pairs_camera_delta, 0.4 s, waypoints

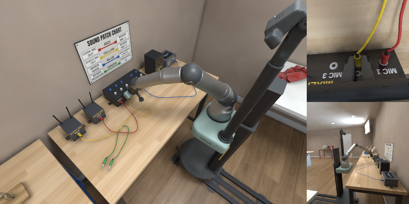R -186 -33 1143, -39 35 85, -63 57 -52, 12. Base. Camera 878, 1 -67 -74

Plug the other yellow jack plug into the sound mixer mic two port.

position x=+2 y=-1 z=-1 rotation rx=+0.2 ry=-0.3 rz=+0.1 grip=+16 | base forward=-1 left=+0 turn_left=+0.0
